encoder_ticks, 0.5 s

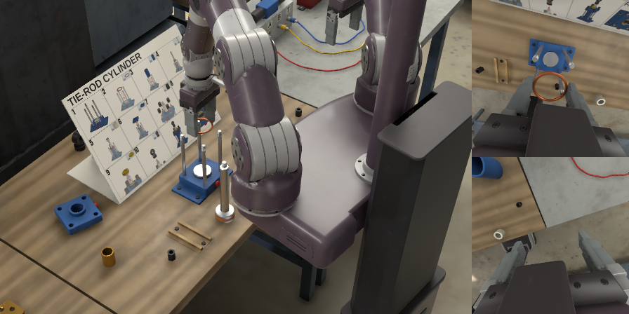R joints 43 47 5 89 0 39 -43, 397 -504 251, 0 0 -100, 0 -100 0, 94. L joints -27 44 17 89 0 29 36, 442 -11 199, 0 0 -100, 15 -99 0, 58. Torso joints 881. Base. Camera -552 904 1321, 51 -53 -67, -72 -69 0
2538,2582,2100,3065,2048,2492,1559,94,1735,2552,2244,3065,2049,2377,2459,58,881,0,0,2048

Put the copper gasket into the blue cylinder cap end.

2537,2583,2100,3064,2048,2493,1559,94,1738,2647,2266,3007,2054,2315,2451,55,881,0,0,2048
